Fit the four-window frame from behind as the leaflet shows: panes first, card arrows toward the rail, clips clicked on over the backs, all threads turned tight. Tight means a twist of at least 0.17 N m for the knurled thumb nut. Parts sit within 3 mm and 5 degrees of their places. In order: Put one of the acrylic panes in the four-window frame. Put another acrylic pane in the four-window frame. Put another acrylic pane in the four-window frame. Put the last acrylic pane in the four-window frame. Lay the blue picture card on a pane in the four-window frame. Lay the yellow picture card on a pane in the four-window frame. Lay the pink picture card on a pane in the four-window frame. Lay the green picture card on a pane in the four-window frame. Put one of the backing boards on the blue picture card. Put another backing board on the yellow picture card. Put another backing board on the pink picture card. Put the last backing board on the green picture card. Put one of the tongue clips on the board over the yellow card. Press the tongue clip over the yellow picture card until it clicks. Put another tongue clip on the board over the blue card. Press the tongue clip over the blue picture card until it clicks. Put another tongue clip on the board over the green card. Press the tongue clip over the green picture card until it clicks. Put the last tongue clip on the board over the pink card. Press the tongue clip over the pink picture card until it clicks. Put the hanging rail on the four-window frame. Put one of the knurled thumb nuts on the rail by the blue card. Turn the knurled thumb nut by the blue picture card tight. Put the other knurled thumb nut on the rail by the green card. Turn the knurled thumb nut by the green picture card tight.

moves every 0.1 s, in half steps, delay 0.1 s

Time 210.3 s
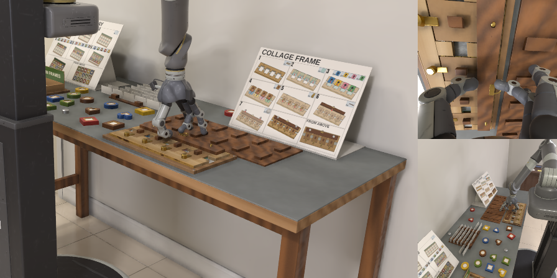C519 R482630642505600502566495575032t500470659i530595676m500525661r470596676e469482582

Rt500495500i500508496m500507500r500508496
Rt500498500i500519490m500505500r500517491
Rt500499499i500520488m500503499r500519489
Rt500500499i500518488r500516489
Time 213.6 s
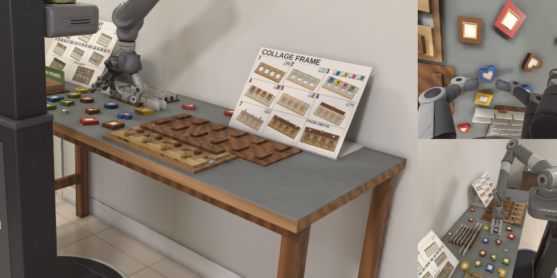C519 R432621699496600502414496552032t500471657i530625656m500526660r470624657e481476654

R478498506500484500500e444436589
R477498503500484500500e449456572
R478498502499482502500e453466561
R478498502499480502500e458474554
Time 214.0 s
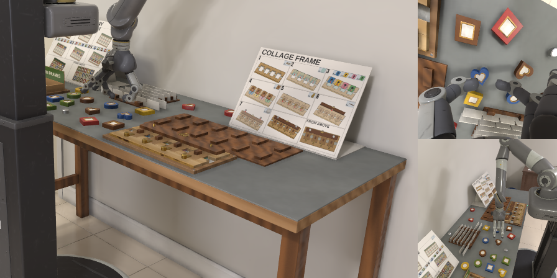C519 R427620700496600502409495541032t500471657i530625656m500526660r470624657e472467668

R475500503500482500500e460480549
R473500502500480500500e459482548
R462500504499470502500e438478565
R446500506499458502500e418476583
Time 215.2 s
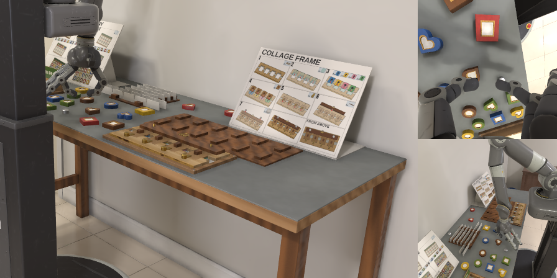C519 R392620704493600496415492448032t500471657i530625656m500526660r470624657e412455711

R438516504498454499500e398512522
R460530503500472500500e444530526
R484534502500488500500e481536525
R497520501e496522514
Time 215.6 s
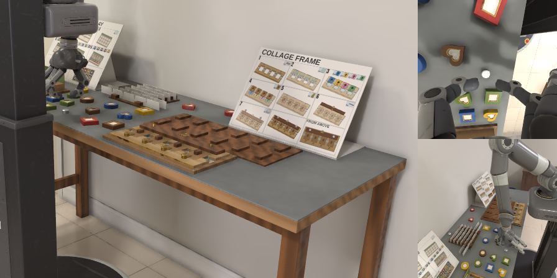C519 R381624705495600494433492427032t500471657i530625656m500526660r470624657e398458716

R500506500e501508503
Re502502501
hold
hold
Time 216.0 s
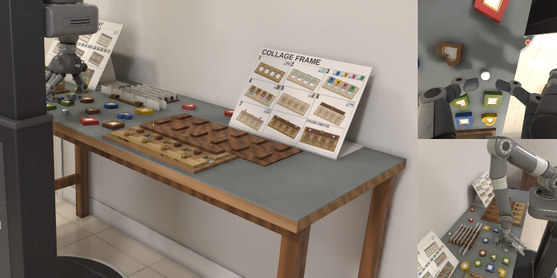C519 R380627705495600494434492425032t500471657i530625656m500526660r470624657e397461718

hold
R500508500
R499518502500498500500
R499528502e496530516
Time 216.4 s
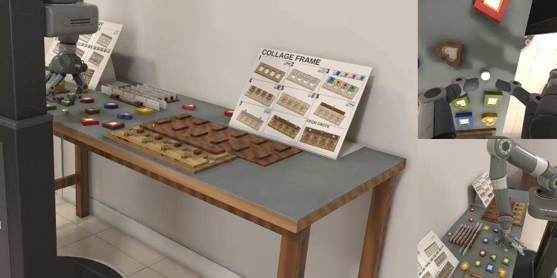C519 R380628705495600494434492426032t500471657i530625656m500526660r470624657e397461718

R499534502e495536517
R500530500e498532516
R501522498e497522512
R500512500e498512506
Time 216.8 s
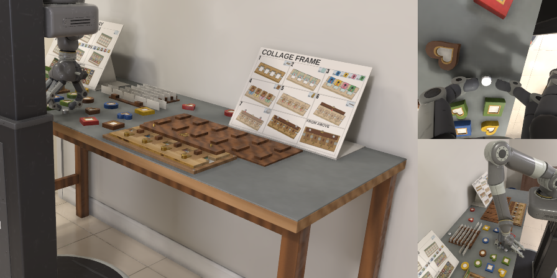C519 R380635705495600493434492425032t500471657i530625656m500526660r470624657e396469722

R500506500e497506503
Re497502501
Rt500500501
R500500500499498502500
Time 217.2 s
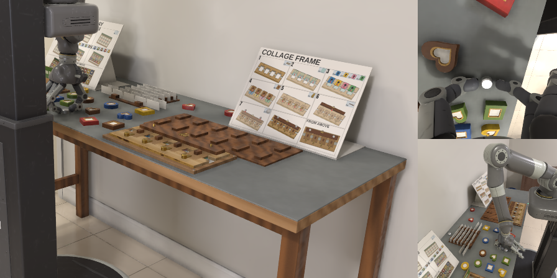C519 R380636705495600494434492425032t500472657i530625656m500526660r470624657e396470723

hold
R500502500500500500500
Rt500499501
Rt500503501m500496500
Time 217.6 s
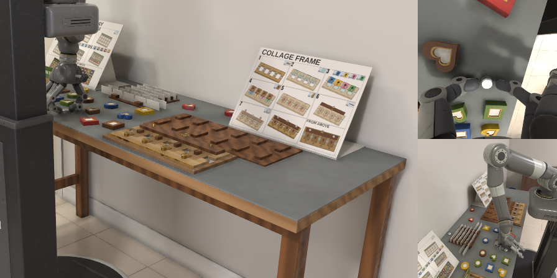C519 R380636705494600494435491425031t500472657i530625656m500526660r470624657e396470722

Rt500504501m500495500
Rt500504500m500495500
Rt500504500m500495500
Rm500495500
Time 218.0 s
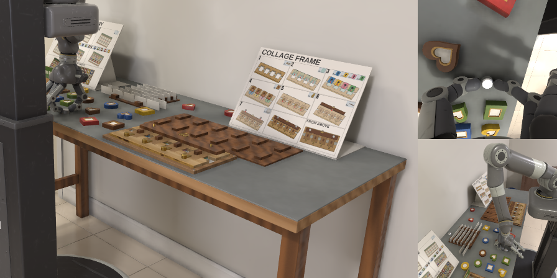C519 R380636706495600494435492425023t500475658i530625656m500522660r470624657e396470722

Rt500498500m500499499
Rt500500499i500496504m500497498r500497503
Ri500493506m500496497r500494505
R500500500t500503499i500493506m500495498r500493506
R500494500i500492506r500492506
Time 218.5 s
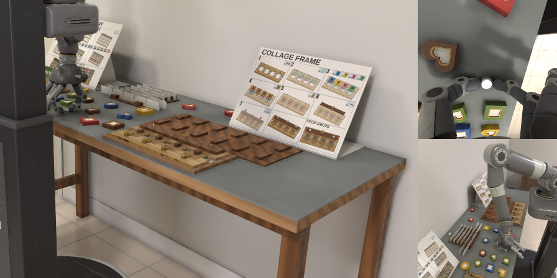C519 R380636705495600494435492425021t500475657i530620661m500519659r470621660e396470723

R500486500i500492506r500492506
R501470498i500492506r500492506e483466484
R505452498i500492505r500492505e487448473
R527436498i500494504r500492505e510432461
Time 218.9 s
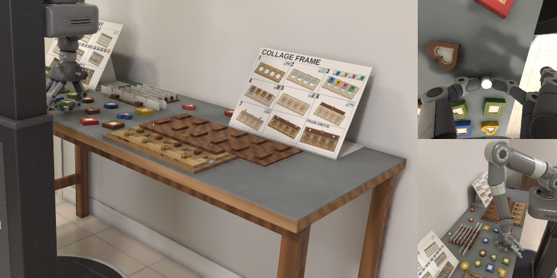C519 R380633705494600493435491425021t500476657i530612667m500519659r470612666e394466721

R557432493i500495503r500492505e534428454
R592456488i500495503r500493504e572454463
R616486487e599484476
R628500488e610498476
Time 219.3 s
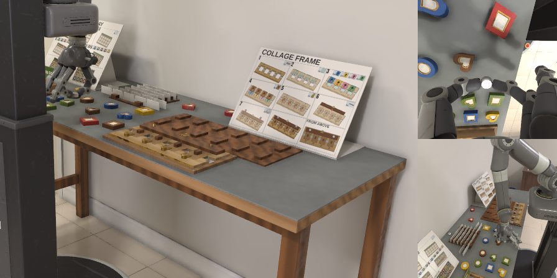C519 R395620703494600494435492425021t500476657i530604672m500519659r470602673e408453711

R629502486e608500469
R627500481e605500461
R625500476500502500500
R614500454500506500500
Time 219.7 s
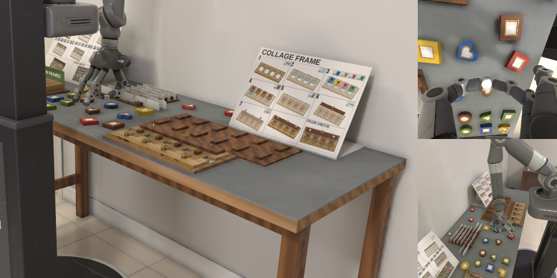C519 R424620700494600493435491425021t500476657i530603673m500519659r470601673e433453701

R605498431501510498500
R595496416501512498500
R589498411501512498500
R587498410501514498500
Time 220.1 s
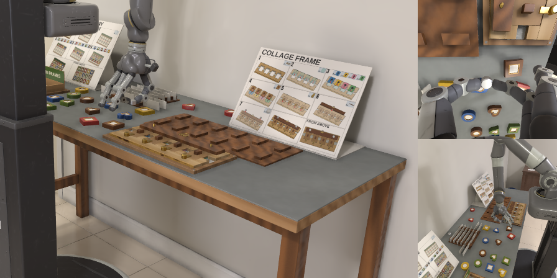C519 R444620686494600494430491429021t500476657i530603673m500519659r470601673e448452689

R584498412501514498500
R583498415501512498500e557498398
R579498420501512498500e551500393
R566498434499510497500e538500403
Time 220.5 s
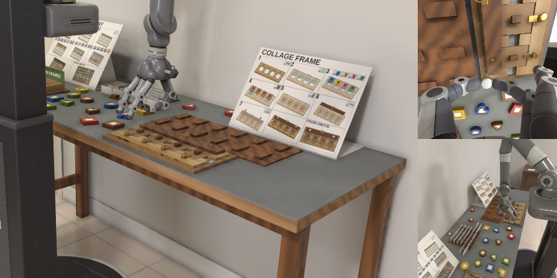C519 R462620667494600496424493436021t500476657i530603673m500519659r470601673e463452668

R546498452498506499500e524502426
R525498476
R507500494501502498500
R500500500
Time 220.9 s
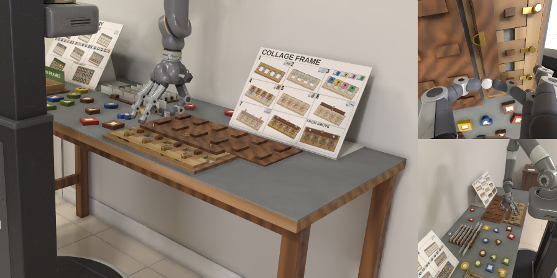C519 R473619655494600496420493440021t500476657i530603673m500519659r470601673e469452651

hold
hold
B500500496
B500500487
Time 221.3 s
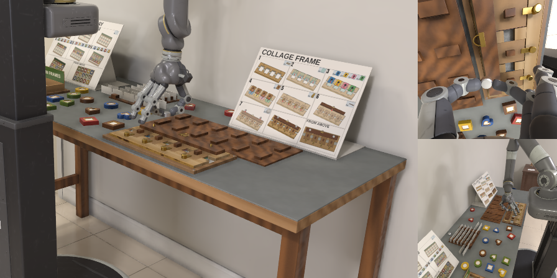C519 R473619655495600496420493441021t500476657i530603673m500519659r470601673e468452651

B500500475
B500500464
R501500498 B500500454
B500500446
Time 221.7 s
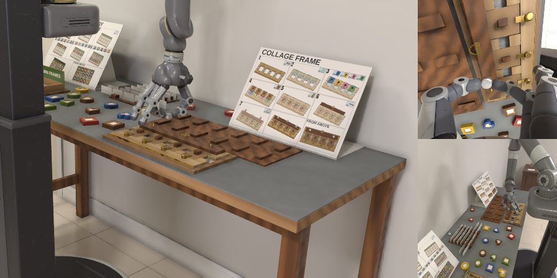C519 R476619648495600496415493448021t500476657i530603673m500519659r470601673e471452642

B500500439
B500500432
R500500498 B500500427
B500500424
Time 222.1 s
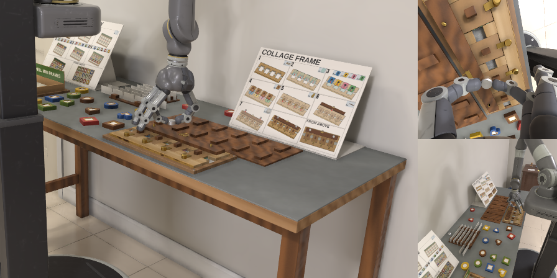C519 R479619629494600498406493465021t500476657i530603673m500519659r470601673e473452624

B500500423
B500500423
B500500425
B500500428
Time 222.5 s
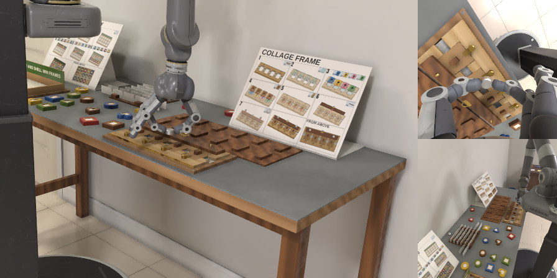C519 R478619609494600499401493485021t500476657i530603673m500519659r470601673e472452608

B500500433
B500500439
B500500447
R501500502 B500500456
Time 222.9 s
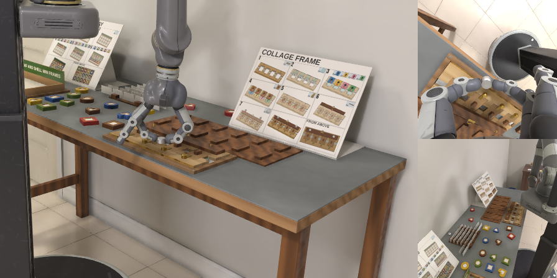C519 R473619588493600501401493508021t500476657i530603673m500519659r470601673e466452586

B500500465
B500500475
B500500486
R501500502 B497500496
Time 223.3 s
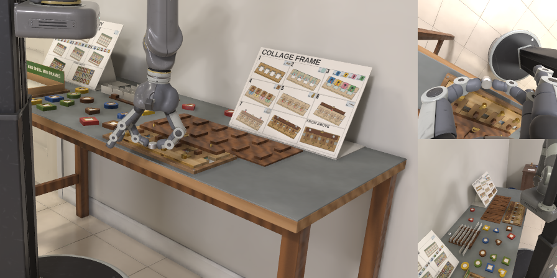C519 R469619580494600501402493517021t500476657i530603673m500519659r470601673e463452580

B487500501
B477500501
R495496498500500500500 B476500500
R497498499 B487500501
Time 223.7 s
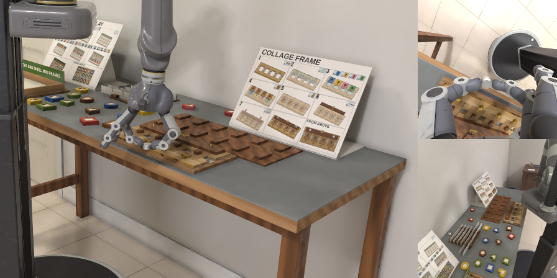C519 R464620579493600501402493518021t500476657i530603673m500519659r470601673e458452579

B497500505
B501500514
B501500524
B500500534
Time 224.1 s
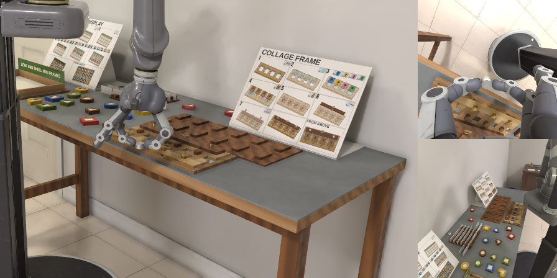C519 R462620580493600501402493516021t500476657i530603673m500519659r470601673e455452580

B500500544
R503500501 B500500553
B500500560
B500500565
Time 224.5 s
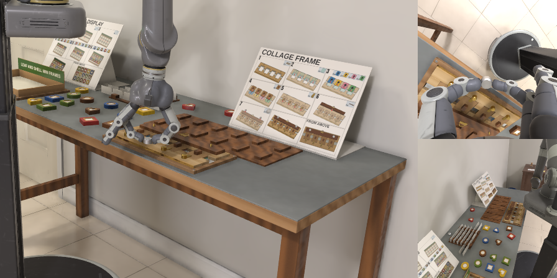C519 R466619592493600500400493503021t500476657i530603673m500519659r470601673e460452591

R500500502500498500500 B500500570
B500500575
B500500578
B500500579
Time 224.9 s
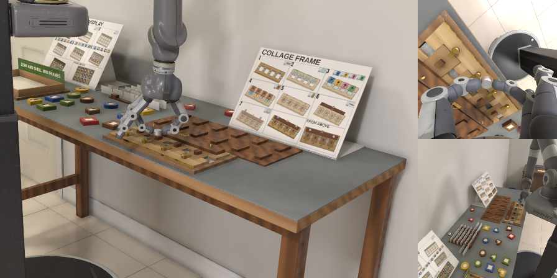C519 R471619612493600499402493481021t500476657i530603673m500519659r470601673e464452610

B500500578
B500500576
B500500573
B500500569
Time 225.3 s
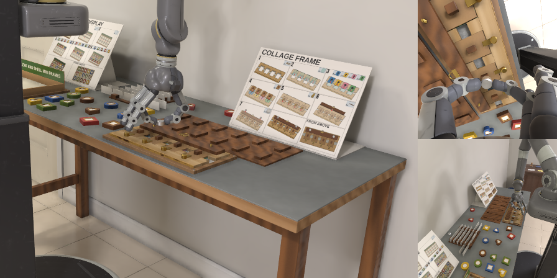C519 R469619638494600497411493456021t500476657i530603673m500519659r470601673e464452636

B500500563
B500500556
B500500548
B500500539
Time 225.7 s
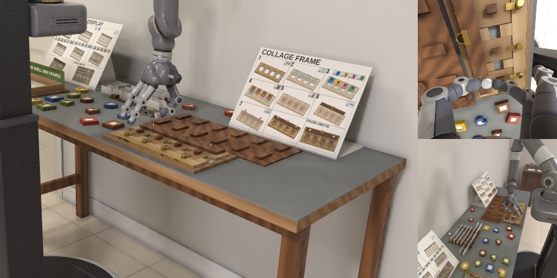C519 R464619655495600496420493440021t500476657i530603673m500519659r470601673e459452652

R501500498 B500500530
B500500520
B500500509
R501498498500502500500
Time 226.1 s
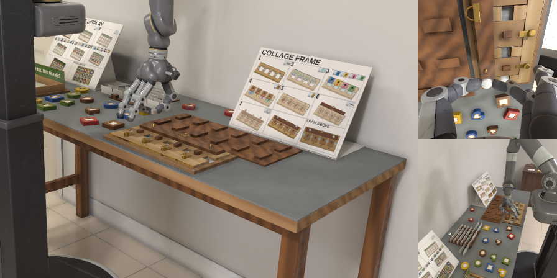C519 R462619662495600495425493434021t500476657i530603673m500519659r470601673e457452657

hold
R498500499
hold
hold
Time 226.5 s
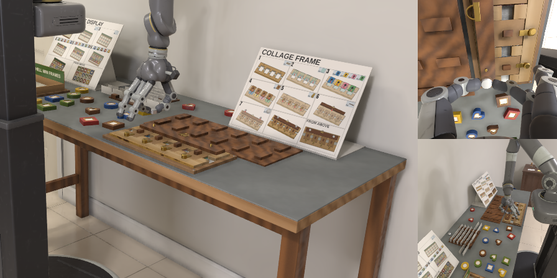C519 R461619661495600495425493434021t500476657i530603673m500519659r470601673e457452657

R503510495
R507522490
R506528492498500499500
R503526495
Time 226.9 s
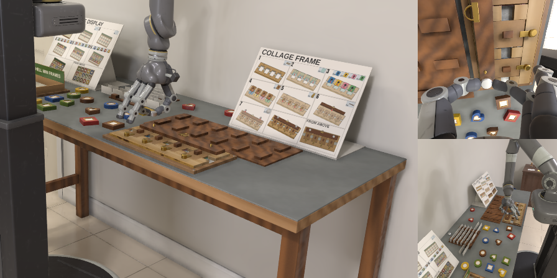C519 R462622660495600495425493434021t500476657i530603673m500519659r470601673e459454658

R501518498
R500508500501500498500
R500502500
hold
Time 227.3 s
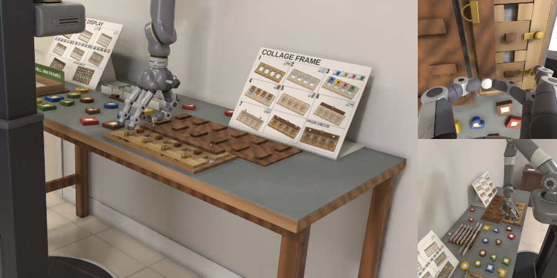C519 R462626660496600495425493434021t500476657i530603673m500519659r470601673e460458663

hold
hold
R500504500
R502508501498500499500
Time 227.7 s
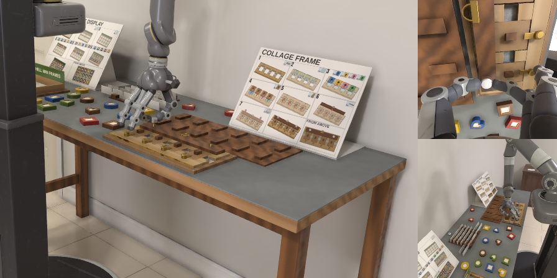C519 R463626660496600495425493434021t500476657i530603673m500519659r470601673e460459663

R502508501
R500508500
R498508499
R500506500
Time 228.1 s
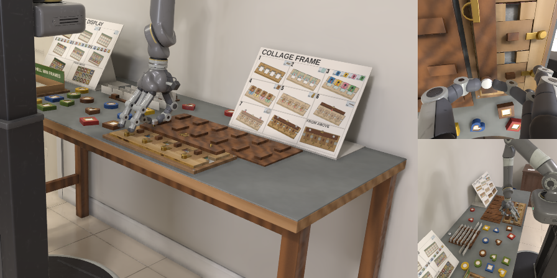C519 R463628660496600494425493434021t500476657i530603673m500519659r470601673e460461666

R500504500
R500504500
hold
hold
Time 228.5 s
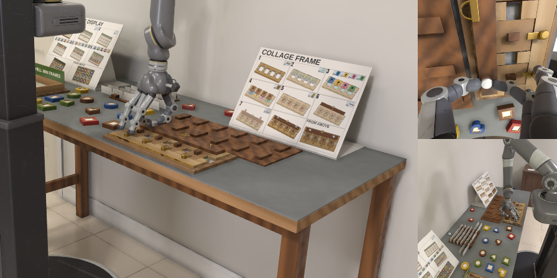C519 R463629660496600494425493434020t500476657i530603673m500519660r470601673e460461666

R497500501495500506500
R499498502490504511500e528506431
R504498502494528508500
R502500501498556504500
